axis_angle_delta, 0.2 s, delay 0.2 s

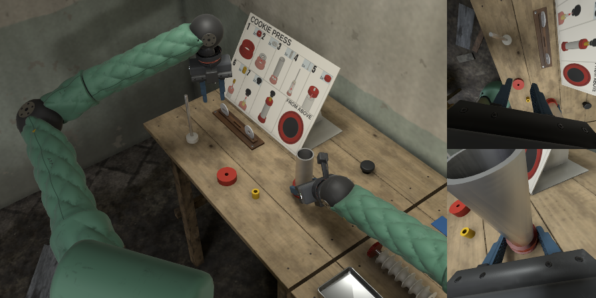R 685 357 27, 15 75 -64, 98 -19 0, 60. L 575 637 228, 0 -1 -100, 90 -44 0, 38. Base. Camera 34 -368 1117, 35 63 -69, 84 -54 -7

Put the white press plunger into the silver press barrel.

right position: 0.0 0.0 0.0; rotation: -0.96 0.25 -0.14 0.1; gripper: 5.0
left position: -3.0 7.8 -0.9; rotation: 0.03 0.01 1.00 15.8
base: 0.0 0.0 0.0
